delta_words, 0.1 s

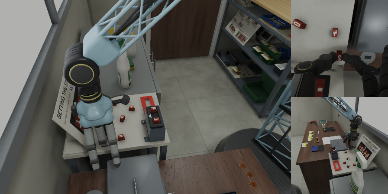R -140 548 401, 5 100 -2, 22 -3 -98, 8, tips 0 -17 176, 30 109 170, 0 15 178, -30 109 168. Camera 598, 0 68 73, 100 1 0

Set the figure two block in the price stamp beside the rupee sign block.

R up 12 away 9 ccw 6 close 8t500508497i500501500m500489496r500492505
